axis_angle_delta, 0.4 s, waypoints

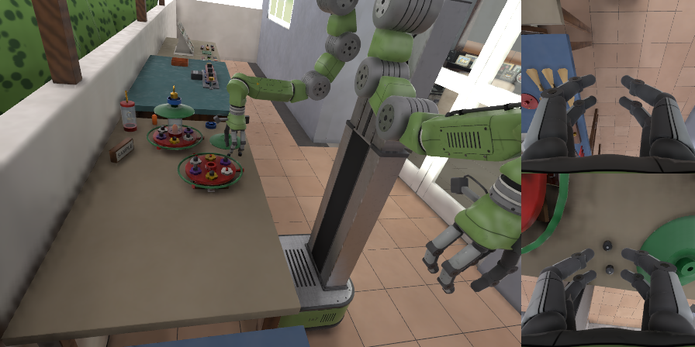R 391 -164 48, 0 1 -100, 22 -98 0, 38, tips 19 -27 147, 18 27 146, -18 27 146, -18 -27 146. L 133 655 269, 0 0 -100, -100 3 0, 36, tips 18 26 146, 18 -26 146, -18 -26 146, -18 26 146. Base. Camera 544 878 611, -22 -81 -54, -97 18 13

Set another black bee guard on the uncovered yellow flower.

right position: 0.2 0.1 -3.2; rotation: -0.99 0.12 -0.01 0.6; gripper: 2.6; thumb: 0.0 0.6 0.0; index: 0.0 -0.5 0.0; middle: 0.0 -0.5 0.0; ring: 0.0 0.5 0.0
left position: 0.0 0.0 0.0; gripper: 3.6; thumb: 0.0 0.0 0.0; index: 0.0 0.0 0.0; middle: 0.0 0.0 0.0; ring: 0.0 0.0 0.0
base: 0.0 0.0 0.0
